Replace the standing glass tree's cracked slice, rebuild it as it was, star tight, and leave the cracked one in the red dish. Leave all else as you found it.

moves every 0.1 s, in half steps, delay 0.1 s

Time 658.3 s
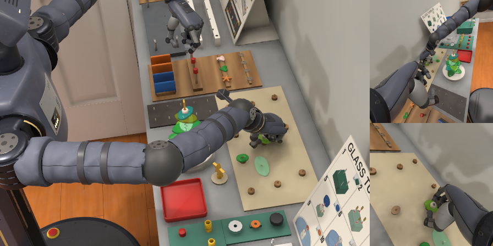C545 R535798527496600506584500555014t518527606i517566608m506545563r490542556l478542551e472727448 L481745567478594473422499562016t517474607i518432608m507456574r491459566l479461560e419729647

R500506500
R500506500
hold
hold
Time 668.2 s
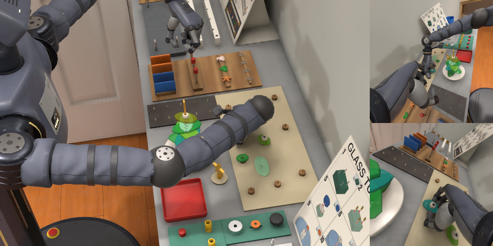C545 R516800537483598499494500600015t517526607i517566608m506545563r490543556l478542550e472744461 L481745567478594473422499562016t517474607i518432608m507456574r491459566l479461560e419729647

Rt500506498i502491496
Rt500502499i501496498
Rt500499500i500501500
Rt500498500i500502500
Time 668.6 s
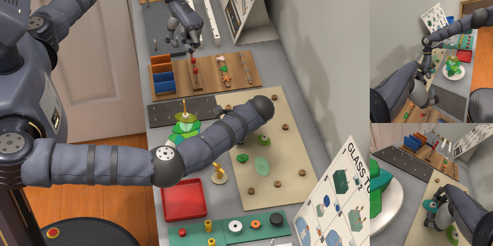C545 R516800537483598499494500600015t517525607i518567608m506545563r490543556l478542550e472744461 L481745567478594473422499562016t517474607i518432608m507456574r491459566l479461560e419729647

Rt499496500i499502500
Rt499496500i499503500
Rt498490501i498511499m500499504r500498504l500499503
Rt499494500i499509499m500498507
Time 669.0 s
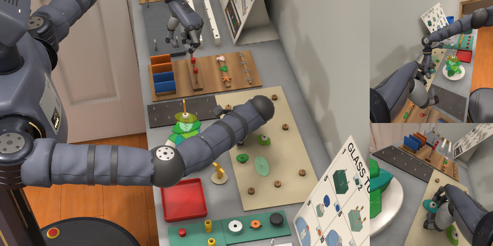C545 R516800537483598499494500600020t517522607i517570608m506545563r490543556l478542550e472744461 L481745567478594473422499562016t517474607i518432608m507456574r491459566l479461560e419729647

Rm500499509r500498507l501498506
Ri500501500r500500504l500499503
R498498500m500501504r500500504
R498484500m500500503l500500502
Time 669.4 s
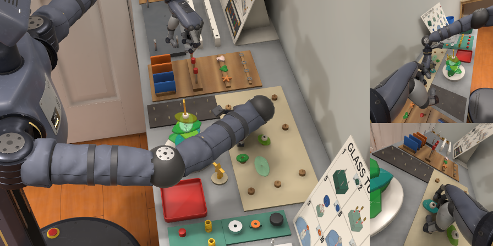C545 R516800537483598499494500600030t516516607i516578607m506543572r490541562l478540556e472744461 L481745567478594473422499562016t517474607i518432608m507456574r491459566l479461560e419729647

R500464498m500500502r500500502
R498436498500502500500r500500502
R492410497500506500500l500500502e506450475
R483390492500514500500r500499501e503434452 Le502502500
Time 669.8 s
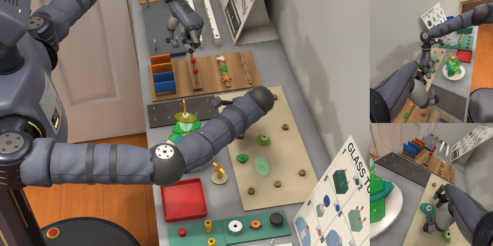C545 R516790537483599499495500600030t516516607i516578608m506543574r490541565l478540558e472740459 L481745567478594473422499562016t517474607i518432608m507456574r491459566l479461560e419729647

R470380486500522500500r500499501e497428437
R455380478502524500500e488430424
R441388472502524502500l501499501e480430423
R428400466500524502500
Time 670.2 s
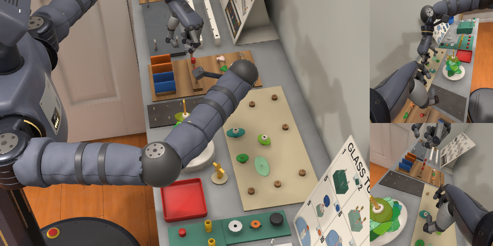C545 R508764533483599502511500599030t516516607i516578608m506543574r490540566l478540559e471725446 L481745567478594473422499562016t517474607i518432608m507456574r491459566l479461560e419729647

R416414462500524502500
R414436462500522502500
R418462463500518502500e461462432
R439490473500512502500
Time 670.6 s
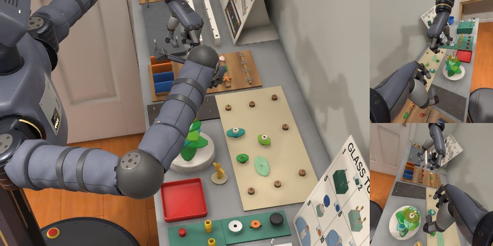C545 R490747525484599505528500596030t516516607i516578608m506543574r490540566l479539560e464712428 L481745567478594473422499562016t517474607i518432608m507456574r491459566l479461560e419730647

R464512483500508502500
R483538492
R496558497
R500568500
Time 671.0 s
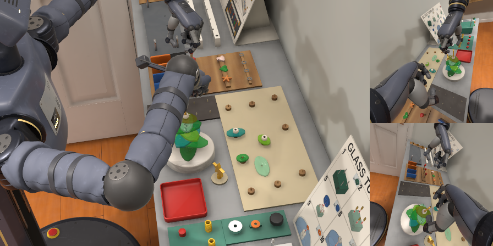C545 R483752522484598506533500594030t516516607i516578608m506543574r490540566l479539560e460710420 L481745567478594473422499562016t517474607i518432608m507456574r491459566l479461560e419730647

R500570500e505526497
R500558500e503520496
R500542500e502516498
R500528500
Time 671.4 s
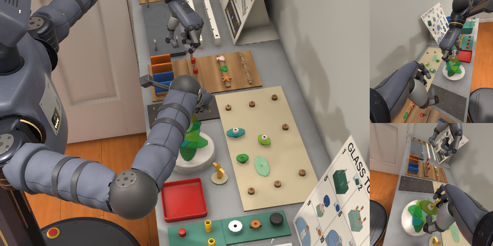C545 R483764522483598506533500594030t516516607i516578608m506543574r490540566l479539560e461716420 L481745567478594473422499562016t517474607i518432608m507456574r491459566l479461560e419730647

R500514500
hold
R498502500
hold
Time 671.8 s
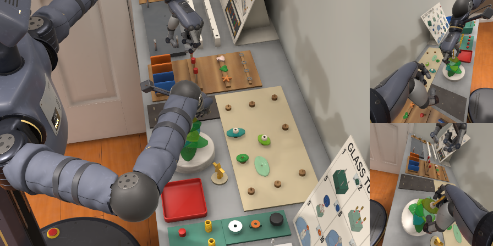C545 R483768522483598506533500594030t516516607i516578608m506543574r490540566l479539560e461718420 L481745567478594473422499562016t517474607i518432608m507456574r491459566l479461560e419730647

R500500500
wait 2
Rt500502500i500497500
Rt501511499i501489500
Rt502512499i502488500
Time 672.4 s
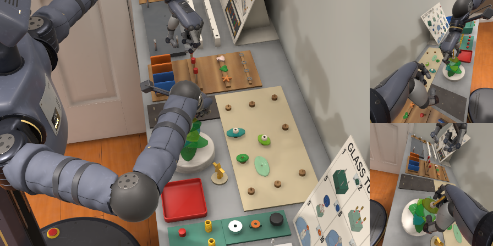C545 R483769522483598506533500594029t516516607i516578608m506543574r490540566l479539560e461718420 L481745567478594473422499562016t517474607i518432608m507456574r491459566l479461560e419730647

Rt502511499i501490500
Rt500499500i500500499r500500499l500500499
R500500500t500502498i501496497m500500497r500500497l500500498
Rt500506497i502493495l501500497
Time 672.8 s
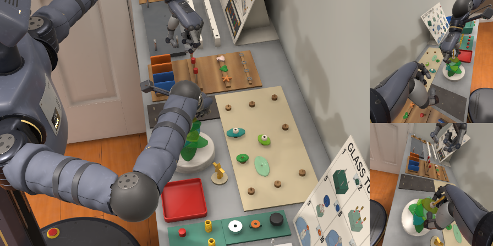C545 R483768522483598506533500594019t517523607i517570609m506543574r490540566l479539560e461718420 L481745567478594473422499562016t517474607i518432608m507456574r491459566l479461560e419730647

Ri501493497m500500497r500500497
Rt501509498i501491498m500500497r500500497l501501497
Ri501491498m500500497r500500497
Rm500500497r500500497l500500498
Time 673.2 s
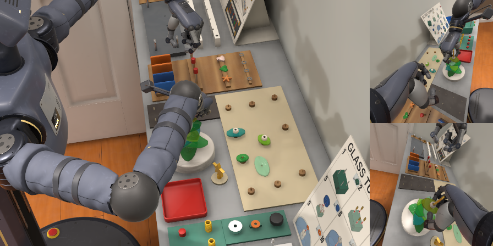C545 R483769522483598506533500594018t516523606i517570607m506544571r490540562l479539557e461718420 L481745567478594473422499562016t517474607i518432608m507456574r491459566l479461560e419730647

Rt501509498m500500497r500500497l500500498
hold
R500494500m500500497r500501497l500501498
R500488500
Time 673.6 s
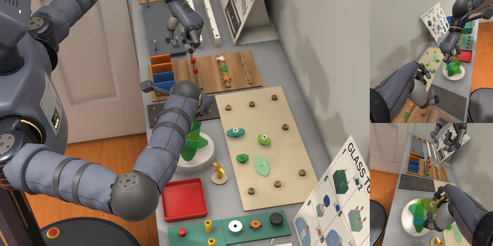C545 R483769522483598506533500594018t517523606i517570607m506544567r491540559l479540554e461718420 L481745567478594473422499562016t517474607i518432608m507456574r491459566l479461560e419730647

R500482500500500498500m500500497l500501498
R498478500
R498468500m500501498r499501499l500501499
R500458500
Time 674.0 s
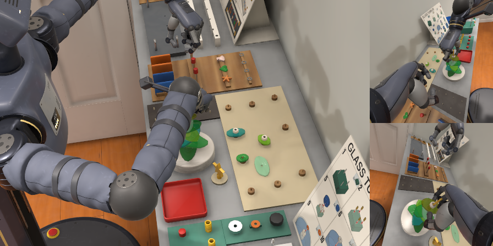C545 R483765522484599506533500594018t517523606i517570607m506544564r491541557l479541552e461717420 L481745567478594473422499562016t517474607i518432608m507456574r491459566l479461560e419730647

R500450500
R500446500m500501500r500502499e495472503
R500446500
R500448498 L500498498
